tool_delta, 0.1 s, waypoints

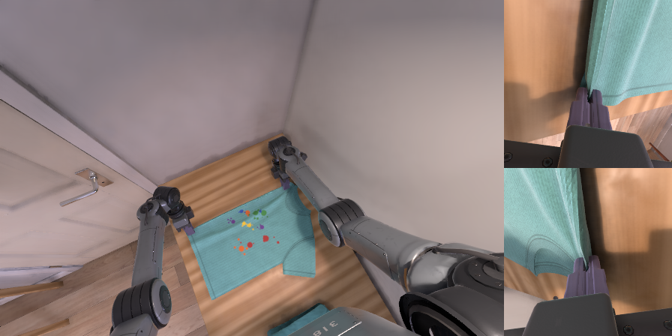R 142 931 282, 21 88 -43, -38 48 79, 4. L -244 931 96, 20 88 -43, 37 -48 -79, 4. Base. Camera 959, 0 93 36, 100 0 0

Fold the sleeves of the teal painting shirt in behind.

R500510497503500500496 L500489497497501500501 B501500500
